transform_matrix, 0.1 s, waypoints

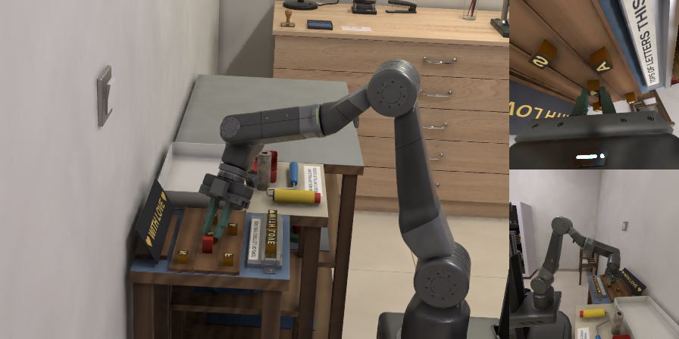R 573 -59 836, 28 47 -84, -86 51 -1, 21. Base. Camera 453 1638 1711, 2 -92 -39, -100 -4 4
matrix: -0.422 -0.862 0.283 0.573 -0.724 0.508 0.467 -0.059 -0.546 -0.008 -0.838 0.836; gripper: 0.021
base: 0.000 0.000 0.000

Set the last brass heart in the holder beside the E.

matrix: -0.418 -0.866 0.274 0.572 -0.726 0.500 0.472 -0.058 -0.546 -0.002 -0.838 0.857; gripper: 0.014
base: 0.000 0.001 0.000
